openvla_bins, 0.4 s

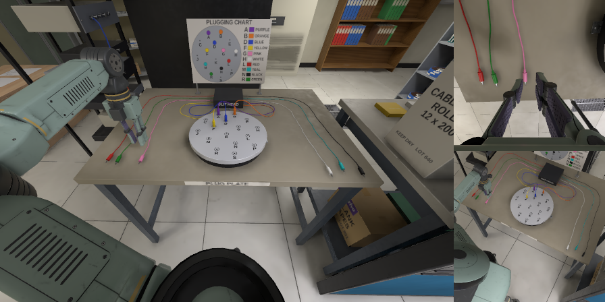R -316 -45 592, 0 74 67, 100 3 -4, 24. Base. Camera 1302, 0 -70 -71

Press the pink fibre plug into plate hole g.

119 142 136 122 126 127 51 128 128 128
